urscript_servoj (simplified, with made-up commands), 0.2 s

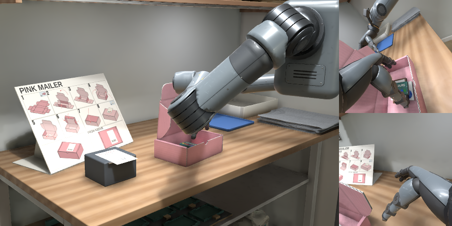R joints -7 56 -16 113 51 -20 47, 561 -272 924, 29 65 -70, 96 -20 20, 96, tips 17 -13 122, 29 106 123, 6 107 125, -18 107 121. L joints 37 34 -60 114 55 -58 -10, 435 -74 894, 0 -4 -100, -13 99 -4, 96, tips 16 13 122, 29 -106 124, 6 -107 125, -18 -107 122. Torso joints 716. Base. Camera -160 1202 1292, 48 -85 -23, -87 -49 1
right: servoj([-0.1307, 0.9739, -0.2865, 1.9638, 0.8964, -0.3427, 0.8212])
right: rq_move(0)
right: set_thumb([0.017, -0.013, 0.122])
right: set_index([0.029, 0.106, 0.123])
right: set_middle([0.006, 0.107, 0.125])
right: set_ring([-0.018, 0.107, 0.121])
left: servoj([0.6373, 0.5981, -1.0497, 1.9856, 0.9646, -1.0137, -0.1740])
left: rq_move(0)
left: set_thumb([0.016, 0.013, 0.122])
left: set_index([0.029, -0.106, 0.124])
left: set_middle([0.006, -0.107, 0.125])
left: set_ring([-0.018, -0.107, 0.122])
set_torso([0.716])
set_base([0.000, 0.000, 0.0000])

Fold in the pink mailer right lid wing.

right: servoj([-0.1162, 0.9639, -0.2991, 1.9594, 0.8907, -0.3485, 0.8187])
right: rq_move(13)
right: set_thumb([0.017, -0.004, 0.124])
right: set_index([0.028, 0.095, 0.125])
right: set_middle([0.006, 0.101, 0.125])
right: set_ring([-0.017, 0.101, 0.121])
left: servoj([0.6180, 0.5864, -1.0676, 1.9527, 0.9411, -0.9837, -0.1854])
left: set_thumb([0.017, 0.013, 0.122])
left: set_middle([0.006, -0.107, 0.124])
left: set_ring([-0.018, -0.107, 0.121])
set_base([0.000, 0.000, -0.0001])
